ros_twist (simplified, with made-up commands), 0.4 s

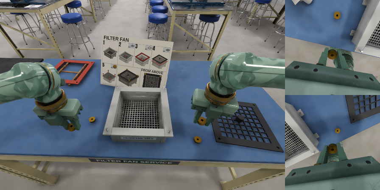R 387 -206 175, 0 0 -100, -29 -96 1, 27. L 376 247 156, -1 0 -100, -1 -100 0, 27. Base. Head 0 46. Camera 149 0 551, 69 0 -72, 0 -100 0

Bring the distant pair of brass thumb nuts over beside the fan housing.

right_twist: {linear: {x: 0.200, y: -0.051, z: -0.067}, angular: {x: 0.01, y: 0.01, z: 0.48}}
right_gripper: {position: 0.000}
left_twist: {linear: {x: 0.025, y: 0.024, z: -0.148}, angular: {x: 0.00, y: 0.00, z: -0.03}}
left_gripper: {position: 0.000}
cmd_vel: {linear: {x: 0.000, y: 0.000}, angular: {z: 0.000}}
head: {pan: 0.00, tilt: 0.00}
